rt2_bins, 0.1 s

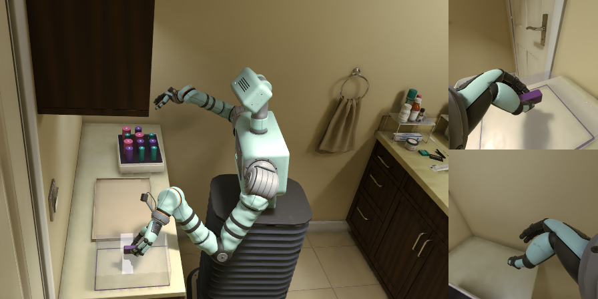R 437 -522 1019, 72 9 -68, 13 -99 0, 44, tips 13 11 105, 18 67 105, 3 68 106. L 480 360 943, 65 7 -75, 11 -99 0, 14, tips 13 -25 104, 18 -52 105, 3 -53 105. Base. Camera 432 1388 2013, -16 -83 -53, -99 10 14

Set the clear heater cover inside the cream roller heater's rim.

0 128 128 128 128 128 128 113 128 128 128 128 128 128 128 128 128 128 128 136 128 128 128 254 128 128 128 128 128 128 128 129 128 128 128 128
